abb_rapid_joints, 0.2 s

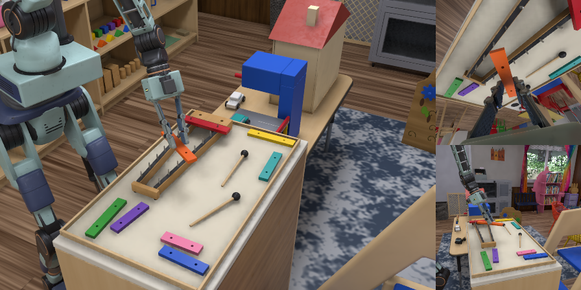R joints -7 34 25 131 79 -32 -44, 468 140 124, 47 -12 -88, 25 97 0, 27. Torso joints 386. Camera 1306 -585 888, -56 59 -58, 73 69 0
MoveAbsJ [-7.3,33.5,24.9,131.4,79.1,-32.4,-43.9], vmax, fine, tool0;
g_MoveTo 26.7;
Set_torso [386.2];

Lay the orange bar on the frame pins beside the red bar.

MoveAbsJ [-9.2,33.6,28.4,133.1,75.5,-32.5,-45.0], vmax, fine, tool0;
g_MoveTo 17.9;
